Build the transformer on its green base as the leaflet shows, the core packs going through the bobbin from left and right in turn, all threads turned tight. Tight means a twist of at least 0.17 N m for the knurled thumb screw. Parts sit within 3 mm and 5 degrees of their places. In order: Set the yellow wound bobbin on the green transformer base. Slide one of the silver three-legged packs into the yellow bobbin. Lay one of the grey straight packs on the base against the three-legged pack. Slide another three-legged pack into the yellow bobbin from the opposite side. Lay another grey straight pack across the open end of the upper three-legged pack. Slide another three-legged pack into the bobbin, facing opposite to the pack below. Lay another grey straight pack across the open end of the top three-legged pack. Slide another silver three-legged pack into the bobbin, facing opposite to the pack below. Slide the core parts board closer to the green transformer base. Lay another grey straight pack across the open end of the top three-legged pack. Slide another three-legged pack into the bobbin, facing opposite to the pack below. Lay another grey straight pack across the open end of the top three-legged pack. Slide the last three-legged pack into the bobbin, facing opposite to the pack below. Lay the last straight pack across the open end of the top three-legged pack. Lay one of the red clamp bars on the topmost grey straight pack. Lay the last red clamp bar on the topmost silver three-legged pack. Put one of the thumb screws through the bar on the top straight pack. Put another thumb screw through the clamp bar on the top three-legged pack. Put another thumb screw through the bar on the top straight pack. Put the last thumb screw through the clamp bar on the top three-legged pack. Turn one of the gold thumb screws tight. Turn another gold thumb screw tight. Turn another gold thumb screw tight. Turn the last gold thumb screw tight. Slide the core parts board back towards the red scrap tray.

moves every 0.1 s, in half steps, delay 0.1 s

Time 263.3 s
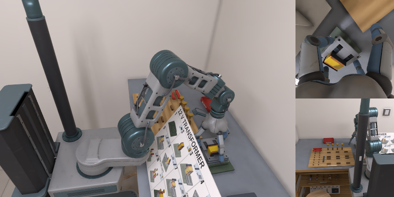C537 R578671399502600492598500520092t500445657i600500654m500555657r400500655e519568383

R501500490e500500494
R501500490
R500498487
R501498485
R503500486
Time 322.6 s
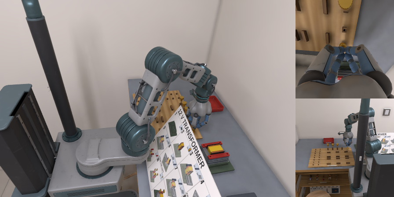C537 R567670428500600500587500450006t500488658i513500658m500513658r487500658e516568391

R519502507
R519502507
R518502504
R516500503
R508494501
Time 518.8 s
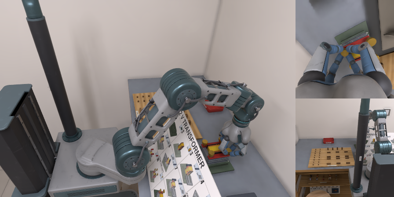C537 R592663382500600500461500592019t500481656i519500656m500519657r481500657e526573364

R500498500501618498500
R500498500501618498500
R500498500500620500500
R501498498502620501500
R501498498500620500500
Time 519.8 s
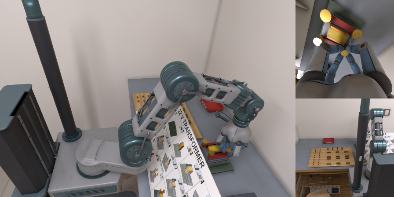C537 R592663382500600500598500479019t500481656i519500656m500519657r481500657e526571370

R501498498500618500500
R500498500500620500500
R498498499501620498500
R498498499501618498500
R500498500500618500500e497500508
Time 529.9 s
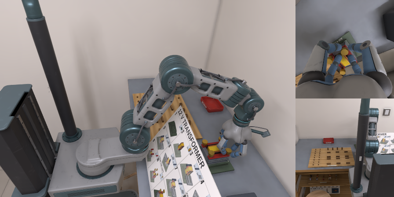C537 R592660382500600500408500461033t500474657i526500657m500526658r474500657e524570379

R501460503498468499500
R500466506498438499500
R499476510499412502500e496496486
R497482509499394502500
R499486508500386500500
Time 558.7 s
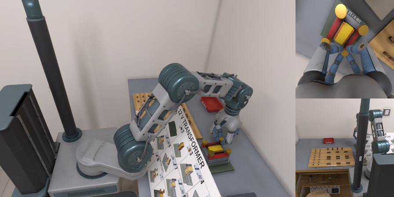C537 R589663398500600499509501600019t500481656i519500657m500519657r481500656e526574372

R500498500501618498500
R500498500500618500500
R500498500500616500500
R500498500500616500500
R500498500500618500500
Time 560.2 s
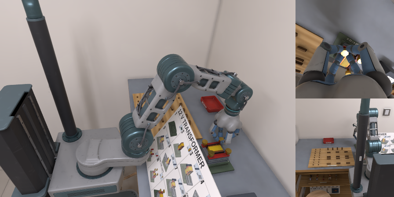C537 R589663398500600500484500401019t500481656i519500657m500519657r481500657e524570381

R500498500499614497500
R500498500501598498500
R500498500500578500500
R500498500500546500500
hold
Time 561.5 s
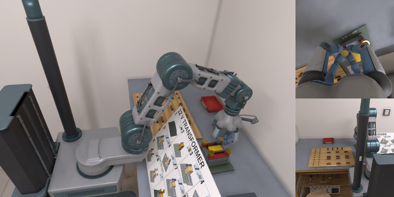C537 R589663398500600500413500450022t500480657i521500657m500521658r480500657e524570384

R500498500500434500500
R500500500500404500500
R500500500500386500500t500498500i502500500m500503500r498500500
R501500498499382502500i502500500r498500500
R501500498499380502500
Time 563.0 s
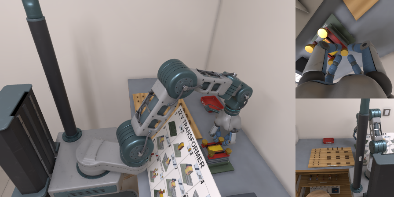C537 R589662398500600499594500534033t500474658i525500657m500526657r474500658e525572375

R499500502499382502500
R499500502500380500500
R500500500500380500500
R501500498499380502500
R500500500499380502500
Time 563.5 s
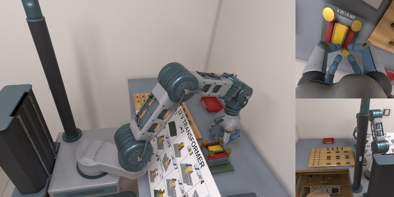C537 R589662398500600499514501599033t500474658i525500657m500526657r474500658e526573373

R500500500500380500500
R500498500500380500500
R500500500500380500500
R499500502499380502500
R500500500499390502500
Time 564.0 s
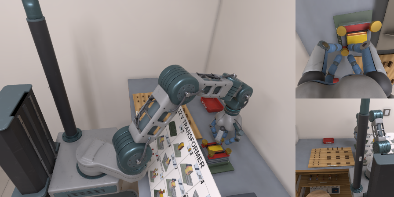C537 R589663398500600499418500558033t500474658i525500657m500526657r474500658e526574371

R500500500500408500500
R500500500500438500500
R501498498500472500500
R500500500
hold
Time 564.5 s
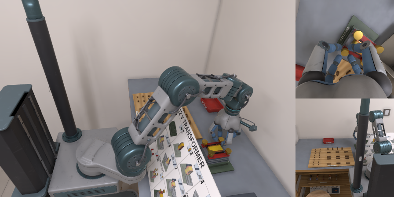C537 R589662398500600499400500503033t500474658i525500657m500526657r474500658e526575371

hold
R500500500500506500500t500506500i495500500m500495500r506500500
R500500500500516500500t500512500i489500500m500488500r512500500
R500500500500540500500i489500500r512500500
R500500500501568498500t500503498i496500498m500496498r505500498
R500500500501594498500t500508494i489500493m500488492r512500492e499500497
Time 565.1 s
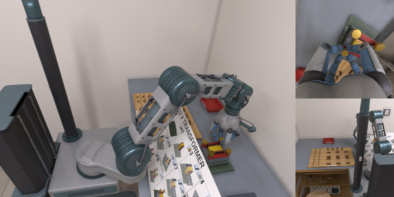C537 R589662398500600499401500517021t500481659i520500658m500521659r480500659e526575371

R500502500500610500500t500514491i480500487m500479486r521500486
R500500500500616500500t500516491i476500486m500476486r524500486
R500498500500618500500i478500487r523500487
R500496500501618498500r522500487
R500496500501616498500t500514492
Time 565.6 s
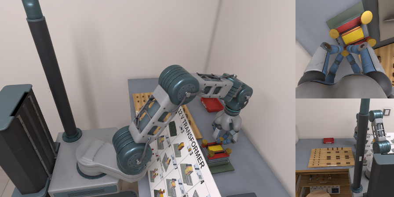C537 R589663398500600499458501591019t500482657i519500656m500519657r481500657e526574372

R499496502500616500500
R500496500500618500500
R500496500500618500500
R502496501501618498500
R502496501501616498500
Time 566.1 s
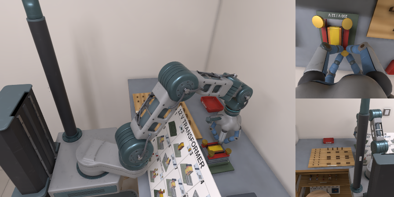C537 R589663398500600500559501581019t500482656i519500656m500519656r481500657e526573374

R502496501500616500500
R502496501500618500500
R502496501498618499500e498496506
R502496501499618497500
R502496501501618498500
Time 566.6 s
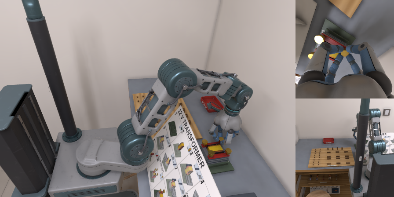C537 R589663398500600499599500487019t500482656i519500656m500519656r481500657e525572376

R502496501501618498500
R502496501500616500500
R500496500500616500500
R500496500501618498500
R501496498499618497500
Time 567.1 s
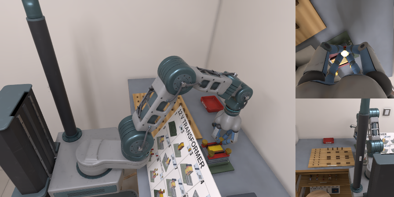C537 R589663398499600500537500407019t500482656i519500656m500519656r481500657e525571379

R501496498498618499500
R500496500500618500500
R500496500501616498500
R500496500501600498500
R500496500498580499500
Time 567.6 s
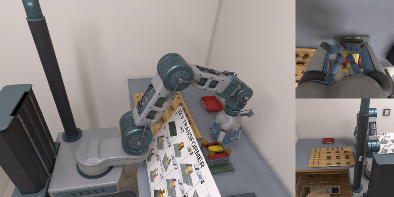C537 R589663398500600500430500429019t500482656i519500656m500520657r481500657e524570384

R500496500500546500500
R500496500500518500500
Rt500513494m500476486
hold
hold
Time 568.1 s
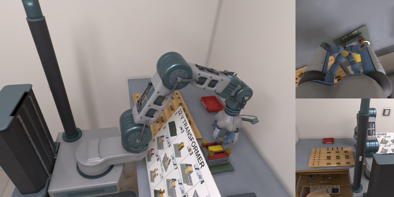C537 R589663398500600500413499451019t500482656i519500656m500520657r481500657e524570385

hold
hold
R498494499
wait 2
Rt500507497i488500494m500487494r512500494
R500494500500496500500t500501500i499500500m500501500r499500500
R500494500500474500500t500498500i502500500m500502500r498500500e500500489
R498494499500450500500t500496500i504500500m500504500r496500500
R498496499500418500500
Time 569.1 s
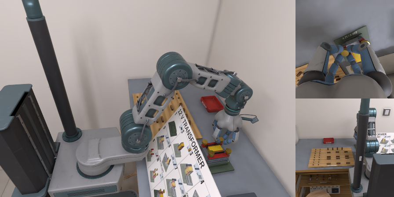C537 R589662398500600499417500445023t500481657i521500657m500522658r479500657e524570384

R498500499499394502500
R500502500499382502500t500498500r498500500
R500502500500382500500t500497500i502500500m500501500r498500500
R500500500502398501500m500501500
R500500500499420502500
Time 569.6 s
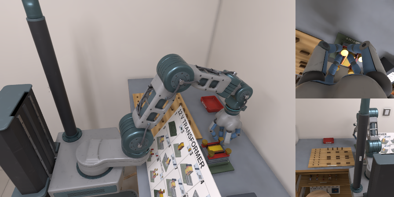C537 R589662398500600499494499400029t500476657i524500657m500524657r476500657e524570381

R500500500500454500500i501500500m500501500r499500500
Rt500499501i501500501
hold
hold
hold
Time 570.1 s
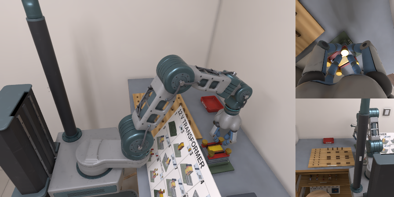C537 R589662398500600499531499405033t500474658i526500657m500526657r474500657e524570380

hold
hold
R501502498
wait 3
R500500500500504500500t500507500i494500500m500495500r505500500
R500500500500514500500t500513500i488500500m500488500r511500500
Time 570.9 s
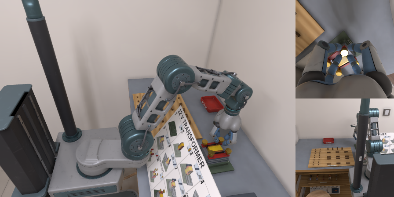C537 R589662398500600500531499405033t500474658i526500658m500526657r474500657e524570380

R500500500500542500500
R500500500500568500500t500501499i494500500m500495500r504500500
R500502500500588500500t500506496i494500496m500494496r506500496
R498502499500596500500t500512493i484500490m500484490r516500491
R500500500500600500500t500518491i476500485m500476485r524500486e498500506
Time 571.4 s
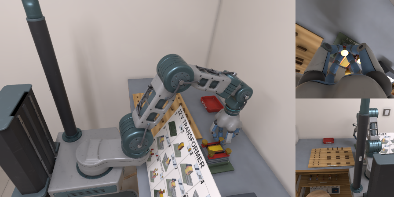C537 R589662398500600500486500401021t500480658i519500659m500520659r479500658e524570381

R500498500500600500500t500518491i474500485m500474485r524500486
R499498497500590500500t500516491i474500485m500473484
R498498499498576499500i475500485
R498498499498548499500
hold
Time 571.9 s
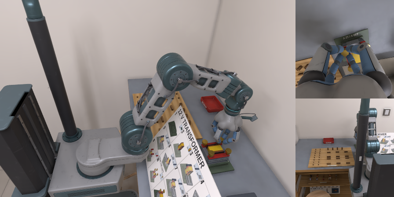C537 R589663398500600499418500442018t500483657i518500657m500520657r481500657e524570384

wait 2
Rt500508496i487500493m500487493r512500494
Rt500500501i499500500m500500501r499500500
Rt500498500i502500500m500502500r498500500
Rt500496500i504500500m500504500r496500500
Rt500494499i506500499m500506499r494500500
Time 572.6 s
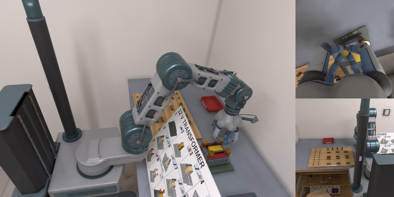C537 R589662398500600499414500449023t500480658i521500658m500521658r479500657e523570384

Rt500494499i506500499r494500500
Rt500496500i504500500m500503500r497500500
hold
hold
hold
R500496500
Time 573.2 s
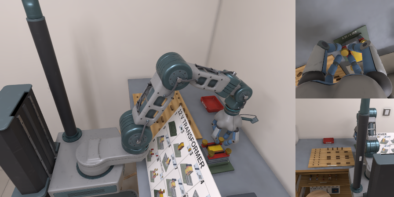C537 R589662398500600499414499449034t500474657i527500658m500526657r474500657e523570384

R500490500
R500476500500498500500
R500462500500492500500
R497456497500472500500
R494458492502442501500
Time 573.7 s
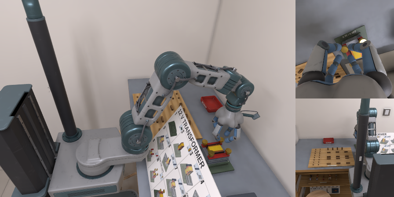C537 R589655398500600499419500442034t500474657i527500658m500526657r474500657e521569384

R491468488502414501500
R490476486500396500500
R488480487499388502500
R488484487499386502500
R488488485500386500500
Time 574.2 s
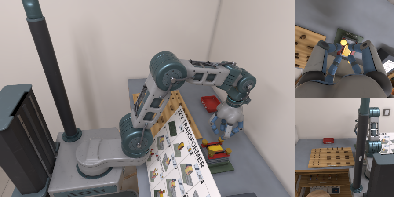C537 R586649395500600500487500401034t500474657i527500658m500526657r474500657e518567379

R488490485500386500500e492496469
R488492487499384502500
R488494485499384502500
R488496487499384502500
R488496487502386501500
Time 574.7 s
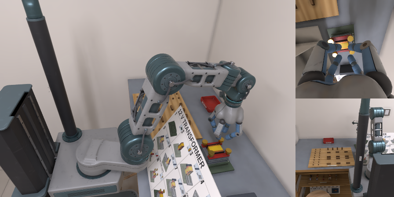C537 R583647391500600499579499439034t500474657i527500658m500526657r474500657e515566372

R490496486502386501500
R490498486500384500500
R488500485499384502500
R488500487499386502500
R488500485500386500500
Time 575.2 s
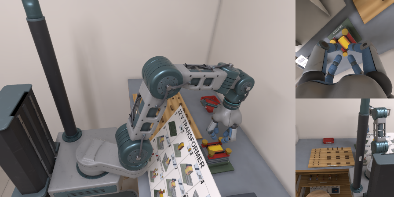C537 R580646387500600500588500548034t500474657i527500658m500526657r474500657e513566366

R488502487500384500500
R488504487500384500500
R489504488500384500500
R488504485500386500500
R488506485500386500500
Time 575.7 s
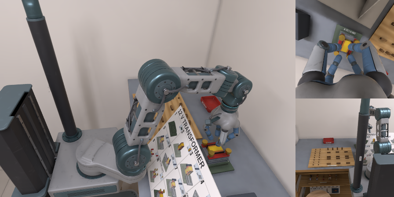C537 R577647384500600500512500599034t500474657i527500658m500526657r474500657e511565362

R488510485500384500500
R488512487500384500500
R488514487500386500500
R489516488500388500500
R489522488500396500500
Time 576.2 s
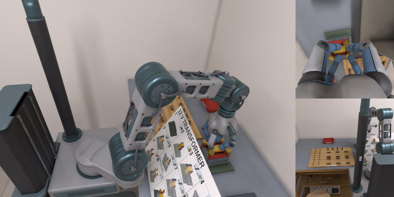C537 R574650381500600500420500560034t500474657i527500658m500526657r474500657e509566357

R491526488500410500500
R492532493500434500500
R497538497501464498500
R499538497501486498500
R499528497500496500500
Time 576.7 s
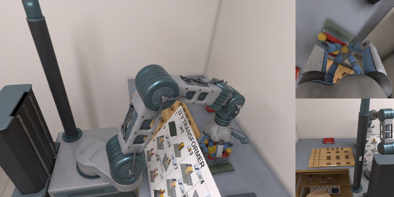C537 R572658379500600500400500504034t500474657i527500658m500526657r474500657e509566355

R500516500e506508496
R501508503
R500504500
hold
hold
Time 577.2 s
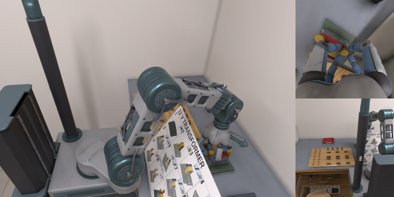C537 R572662379500600500400500503034t500474657i527500658m500526657r474500657e510568355

hold
Rt500512500i488500500m500488500r511500500
R503500499
R503500499500504500500t500511500i488500500m500489500r511500500
R500502500500510500500t500501498i497500497m500498497r502500498
R500504500500528500500t500505495i490500493m500490493r509500494
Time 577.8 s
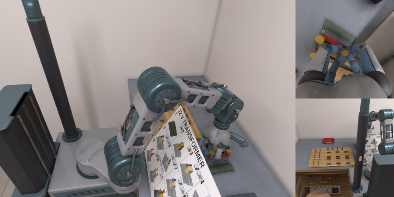C537 R572662379500600500400500505020t500481659i520500659m500520659r480500659e510568355

R500506500500548500500t500510492i484500488m500484489r515500489
R500502500500580500500t500510494i485500491m500485491r515500491
R500500500500606500500t500509495r513500492
R500500500500618500500r513500493
R500500500500620500500
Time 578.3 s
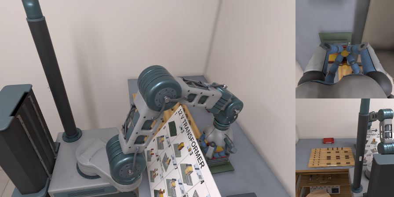C537 R572662379500600500424500565019t500481656i519500656m500519656r481500656e510567356

R500498500500622500500t500508496
R500498500500622500500
R500498500499620502500
R500498500499620502500
R500498500500620500500
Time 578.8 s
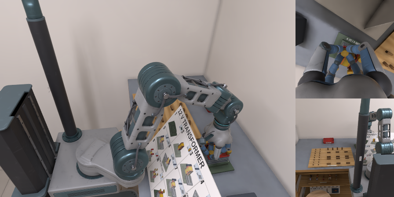C537 R572662379500600500524500597019t500481656i519500656m500519656r481500656e510566358

R500498500500620500500
R500498500500620500500e499498502
R500498500500622500500
R500498500500622500500
R500498500500622500500
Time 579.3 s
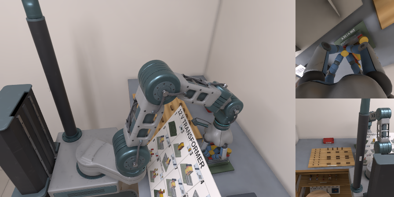C537 R572662379500600500597500522019t500481656i519500656m500519656r481500656e510565360

R500498500500620500500
R500498500500620500500
R500498500500620500500
R500498500500620500500
R500498500500620500500
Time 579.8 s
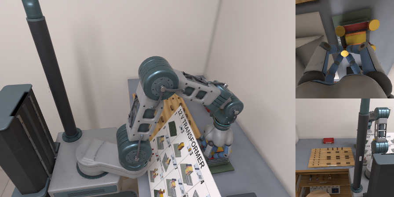C537 R572662378500600500564500423019t500481656i519500656m500519656r481500656e510565364

R500498500500622500500
R500498500498622499500
R500498500498620499500e495498513
R500498500500620500500
R500498500500618500500
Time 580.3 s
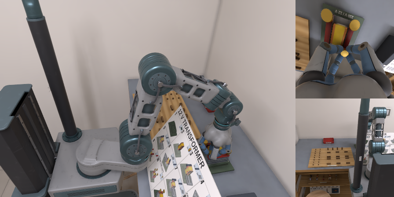C537 R572662378500600500451500413019t500481656i519500656m500519656r481500656e509564369

R500498500500602500500
R500498500500580500500
R500498500500546500500
hold
Rt500506497i488499494m500489495r511499495
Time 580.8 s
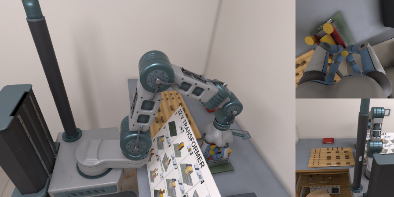C537 R572663379500600500411500455019t500481656i519500656m500519656r481500656e509564372

Ri488499494r511499495
Rt500505498i491499496m500492496r508499496
Ri491499496r508499496
Rt500504499i493499497m500494497r507499497
Rt500501499i498500499m500498499r502500499
R500498500500494500500t500499500i501500500m500501500r499500500
R500498500500474500500t500497500i503500500m500503500r497500500
R500498500500448500500
